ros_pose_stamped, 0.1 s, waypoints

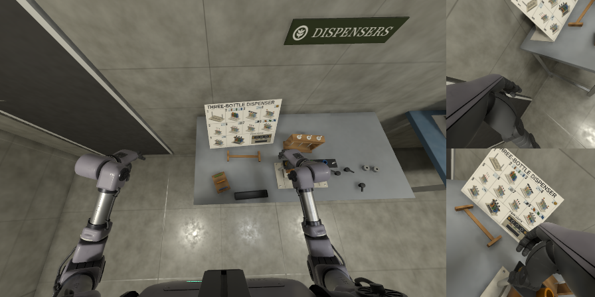R 427 -327 153, 0 0 -100, 98 20 0, 40, tips 15 18 124, 23 73 125, 5 73 125, -11 40 66, -27 38 60. L 394 405 240, -22 22 -95, -92 26 28, 96, tips 15 12 123, 26 -105 124, 5 -106 125, -16 -106 122, -40 -102 103. Base. Camera 216 -1 917, 36 -1 -93, -3 -100 0
right_pose: {position: {x: 0.4275, y: -0.3266, z: 0.1533}, orientation: {x: -0.632, y: -0.775, z: -0.002, w: 0.001}}
right_gripper: {position: 0.0396}
right_thumb: {thumb_x: 0.0147, thumb_y: 0.0184, thumb_z: 0.1241}
right_index: {index_x: 0.0228, index_y: 0.0729, index_z: 0.1251}
right_middle: {middle_x: 0.0050, middle_y: 0.0732, middle_z: 0.1254}
right_ring: {ring_x: -0.0113, ring_y: 0.0400, ring_z: 0.0658}
right_little: {little_x: -0.0270, little_y: 0.0376, little_z: 0.0596}
left_pose: {position: {x: 0.3943, y: 0.4054, z: 0.2404}, orientation: {x: 0.587, y: -0.794, z: -0.158, w: 0.023}}
left_gripper: {position: 0.0960}
left_thumb: {thumb_x: 0.0150, thumb_y: 0.0120, thumb_z: 0.1231}
left_index: {index_x: 0.0259, index_y: -0.1054, index_z: 0.1244}
left_middle: {middle_x: 0.0050, middle_y: -0.1062, middle_z: 0.1253}
left_ring: {ring_x: -0.0161, ring_y: -0.1064, ring_z: 0.1217}
left_little: {little_x: -0.0397, little_y: -0.1020, little_z: 0.1032}
base: {forward: 0.0000, left: 0.0000, turn_left: 0.000}

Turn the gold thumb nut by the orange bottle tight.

right_pose: {position: {x: 0.4055, y: -0.3273, z: 0.1526}, orientation: {x: -0.631, y: -0.776, z: -0.002, w: 0.002}}
right_gripper: {position: 0.0363}
right_thumb: {thumb_x: 0.0155, thumb_y: 0.0205, thumb_z: 0.1239}
right_index: {index_x: 0.0230, index_y: 0.0729, index_z: 0.1250}
right_middle: {middle_x: 0.0050, middle_y: 0.0734, middle_z: 0.1255}
right_ring: {ring_x: -0.0114, ring_y: 0.0400, ring_z: 0.0659}
right_little: {little_x: -0.0273, little_y: 0.0375, little_z: 0.0597}
left_pose: {position: {x: 0.3945, y: 0.4039, z: 0.2404}, orientation: {x: 0.588, y: -0.794, z: -0.155, w: 0.021}}
base: {forward: 0.0001, left: -0.0003, turn_left: 0.000}
